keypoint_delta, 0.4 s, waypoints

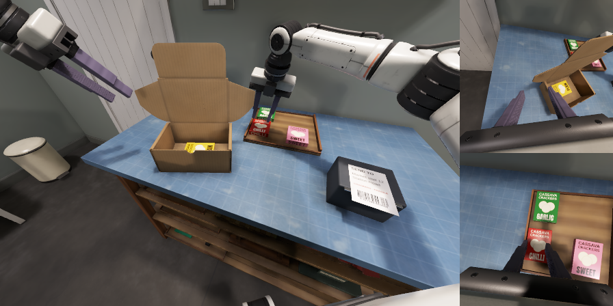R 123 284 539, -5 96 29, 94 14 -30, 46. L -298 150 407, 38 82 43, 92 -28 -28, 62. Base. Head -13 41. Camera 354, 0 66 75, 100 0 0

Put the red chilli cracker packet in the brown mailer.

R499525508501499501501499501 L500500500
